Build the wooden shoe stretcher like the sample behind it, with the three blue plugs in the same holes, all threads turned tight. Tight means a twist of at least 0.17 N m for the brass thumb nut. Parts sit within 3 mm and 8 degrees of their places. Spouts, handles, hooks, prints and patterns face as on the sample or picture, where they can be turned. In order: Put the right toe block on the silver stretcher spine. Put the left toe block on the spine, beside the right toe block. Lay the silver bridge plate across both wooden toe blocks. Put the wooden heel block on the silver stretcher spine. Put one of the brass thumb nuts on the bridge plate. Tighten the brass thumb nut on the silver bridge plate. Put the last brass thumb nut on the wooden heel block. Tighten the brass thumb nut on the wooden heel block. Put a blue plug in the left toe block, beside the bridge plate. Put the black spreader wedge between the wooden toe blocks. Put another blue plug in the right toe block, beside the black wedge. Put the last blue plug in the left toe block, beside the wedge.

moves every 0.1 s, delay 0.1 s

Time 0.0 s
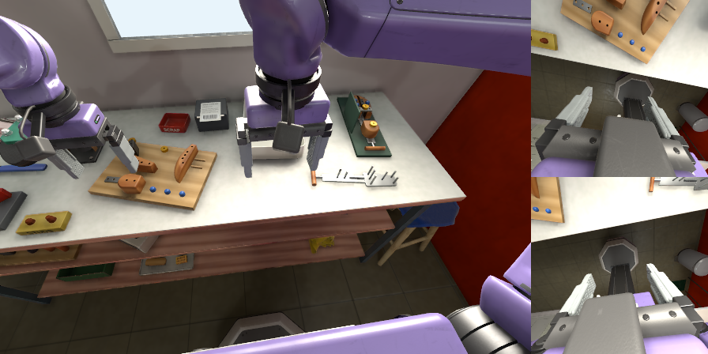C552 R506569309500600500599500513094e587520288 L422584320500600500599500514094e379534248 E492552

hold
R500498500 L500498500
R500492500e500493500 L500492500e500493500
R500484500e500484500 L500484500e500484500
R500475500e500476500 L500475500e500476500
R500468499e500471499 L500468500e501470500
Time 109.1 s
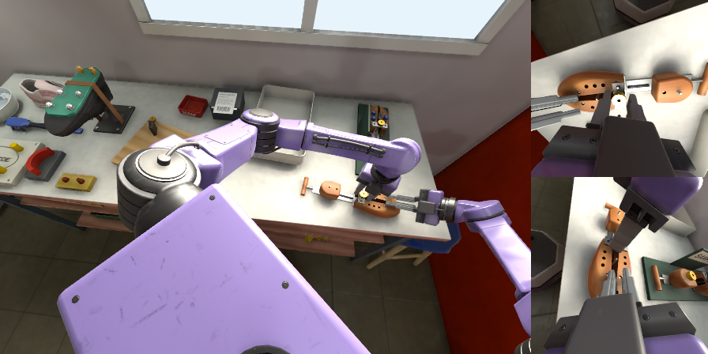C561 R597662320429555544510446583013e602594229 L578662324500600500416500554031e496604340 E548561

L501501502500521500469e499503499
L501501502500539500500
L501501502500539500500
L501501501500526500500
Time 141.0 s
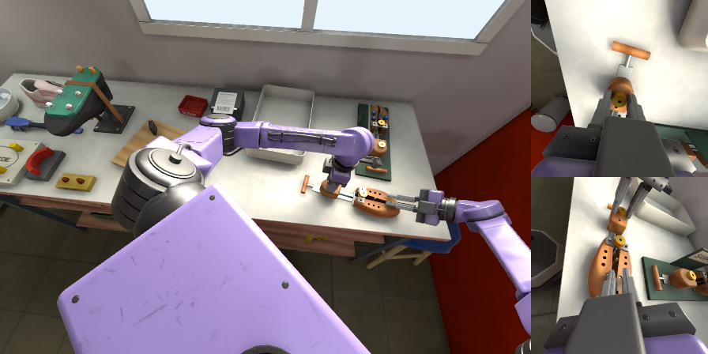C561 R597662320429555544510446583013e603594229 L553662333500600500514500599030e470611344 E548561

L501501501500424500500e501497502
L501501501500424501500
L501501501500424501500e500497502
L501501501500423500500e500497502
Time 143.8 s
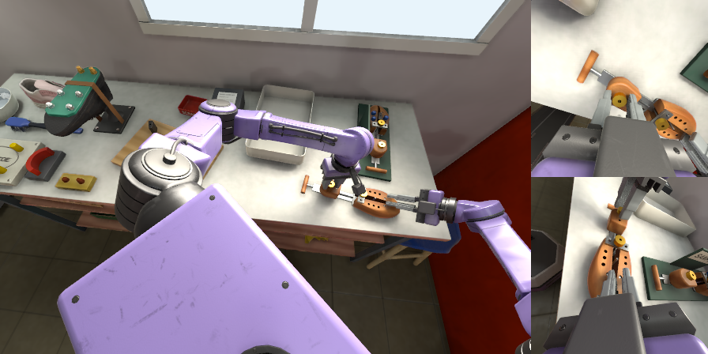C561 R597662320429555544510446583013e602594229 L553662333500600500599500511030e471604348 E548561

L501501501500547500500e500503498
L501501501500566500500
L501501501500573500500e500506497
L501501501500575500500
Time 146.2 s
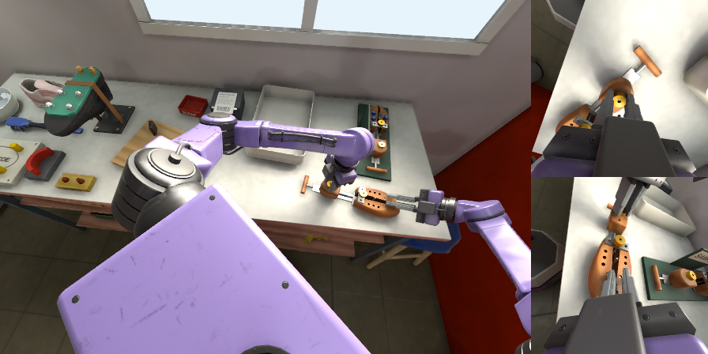C561 R597662320429555544510446583013e603594229 L553662333500600500482499598023e470611344 E548561

L501501501499573500500e499505496
L501501501499553500500
L501501501499531500500
hold
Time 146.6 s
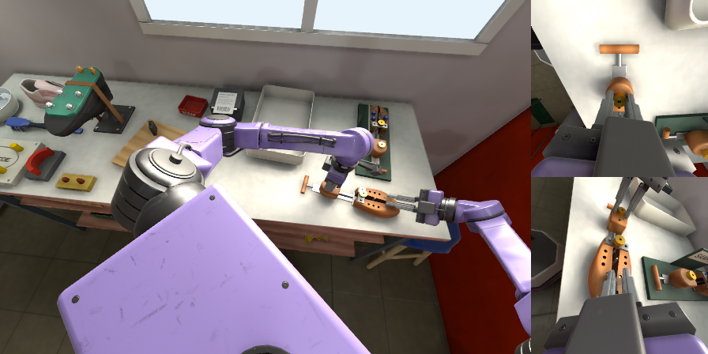C561 R597662320429555544510446583013e602594229 L553663333500600500552500586023e470612344 E548561

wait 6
L501502501
hold
hold
L501502501500477501510e501500500
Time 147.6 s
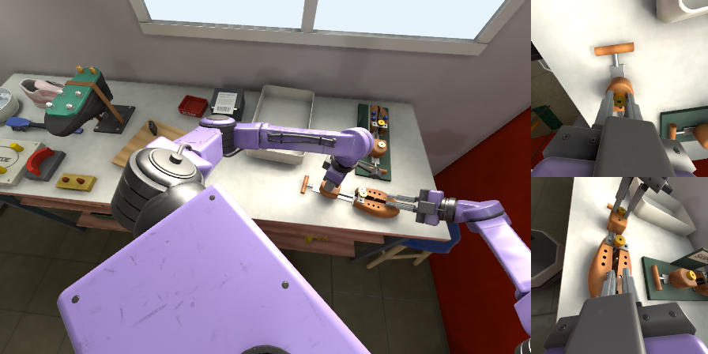C561 R597662320429555544510446583013e602594229 L553663333500600500558500582023e470612343 E548561

L501502501500453501508
L501501501500434500500e501498502
L501501501500427500500
L501501501500425500500e499499501
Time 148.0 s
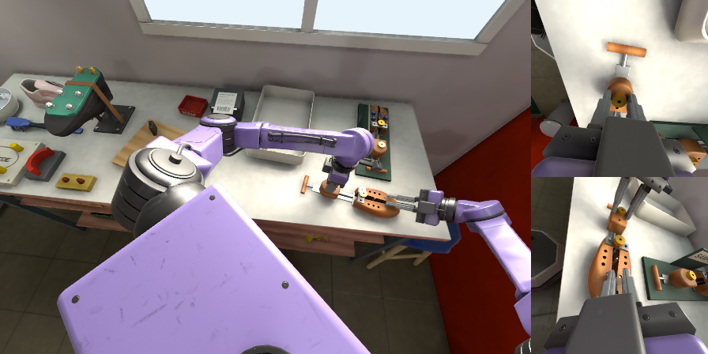C561 R597662320429555544510446583013e602594229 L553663333500600500523500597031e470611344 E548561

L501501501500424500500
L500502501500424500500e499498501
L500502501500423500500e499498502
L500502501500423500500e500498501
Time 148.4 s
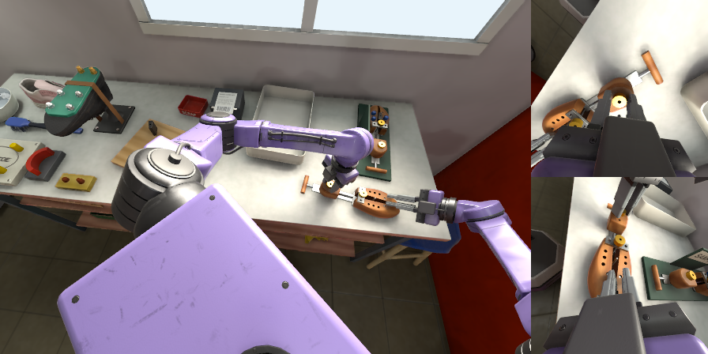C561 R597662320429555544510446583013e602594229 L553663333500600500445500583031e470610345 E548561

L501501501500423500500e500498502
L501500501499424500500
L501501501499424500500e501497502
L501501501499424501500e501497502
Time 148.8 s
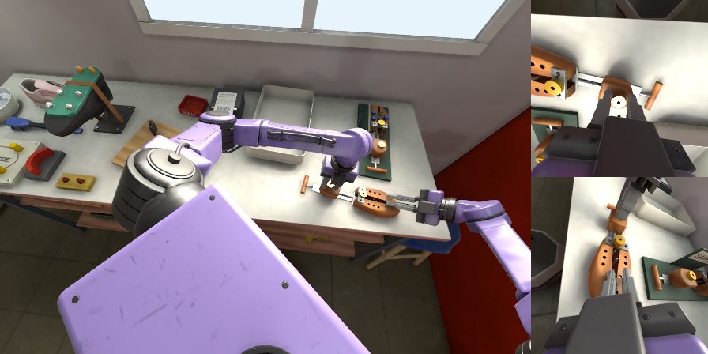C561 R597662320429555544510446583013e603594229 L553663333500600500401500515031e470609345 E548561

L501501500500424501500e501498501
L501501500500424501500e501497501
L501500501500423500500
L501501501500423500500e500496502
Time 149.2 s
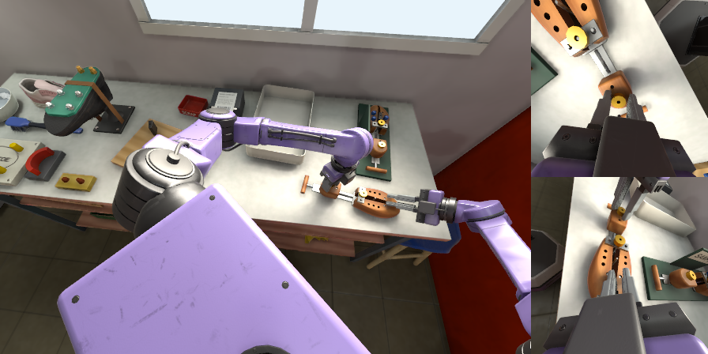C561 R597662320429555544510446583013e603594229 L553663332500600500422500437031e470608346 E548561

L501501501500423500500e500497502
L501501501500424500500e501498501
L502500501500424500500e501497502
L501500501500424500500e501497502
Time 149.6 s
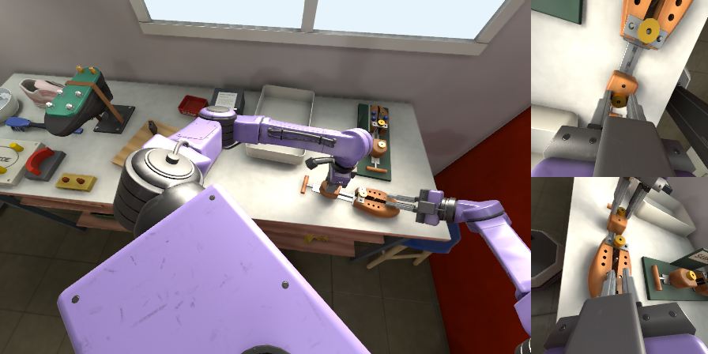C561 R597662320429555544510446584013e602594229 L553663332500600500495500400031e470607346 E548561

L501501501499423500500
L501501501499423500500e500497502
L501501502499423500500
L501501502500424501500e501498501
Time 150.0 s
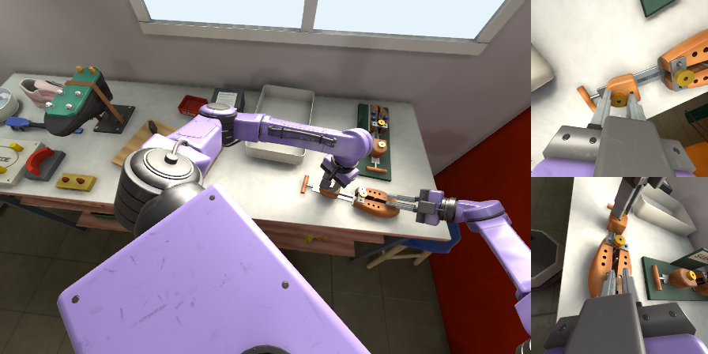C561 R597662320429555544510446583013e603594229 L553663332500600500571500429031e470606347 E548561

L501501501500428501500
L501501501500447500500
L501500501500469500500
hold
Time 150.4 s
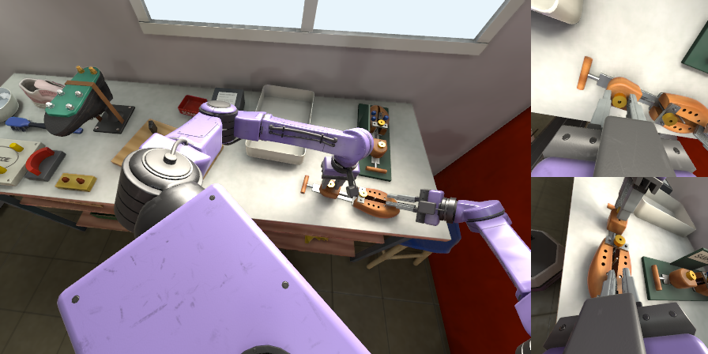C561 R597662320429555544510446583013e603594229 L553663333500600500600500499031e471605348 E548561

hold
hold
hold
hold
L501501501500522500469e499505497
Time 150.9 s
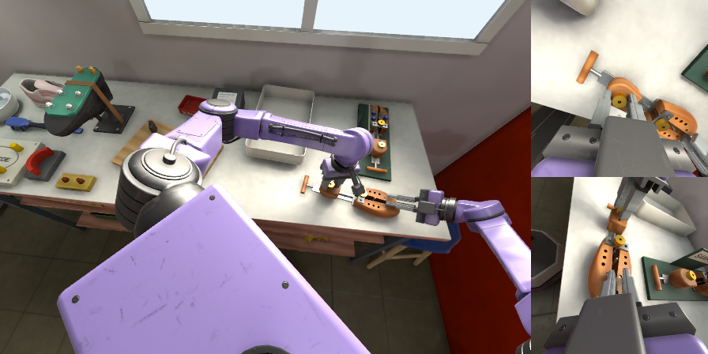C561 R597662320429555544510446583013e603594229 L553663333500600500599500511031e471604348 E548561

L501502501500544500500
L501502500500563500500e499506497
L501502500500570500500e499505497
L501502501500572500500
